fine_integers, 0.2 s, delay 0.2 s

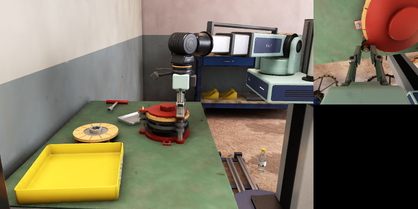R 514 435 115, 0 0 -100, -13 -99 0, 24. Base. Camera 545 1320 401, 6 -96 -28, -100 -6 0
51410,43472,11459,31343,-2032,33,2365,0,0,0

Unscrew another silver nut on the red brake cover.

51417,43477,11467,26256,-17216,26,2368,-2,11,0
